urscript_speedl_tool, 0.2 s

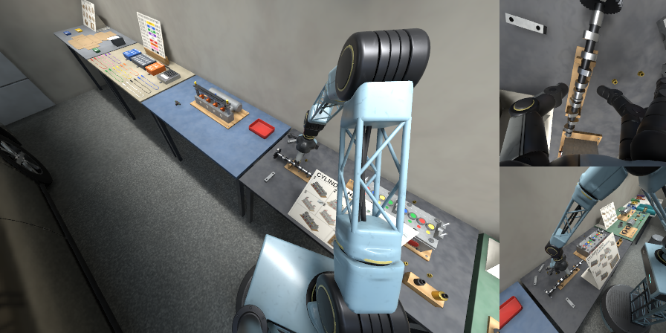R 289 811 627, 0 100 1, 53 0 85, 52, tips 0 -39 176, 30 124 157, 0 37 178, -30 124 157. Base. Camera 937, 0 82 57, 100 0 0

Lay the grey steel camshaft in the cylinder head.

speedl(in_tool([-0.085, -0.012, 0.040, -0.02, 0.02, 0.60]), a=5)
rq_move(167)
set_thumb([0.000, 0.000, 0.000])
set_index([0.000, 0.000, 0.000])
set_middle([0.000, 0.000, 0.000])
set_ring([0.000, 0.000, 0.000])
set_base([0.000, 0.000, 0.00])
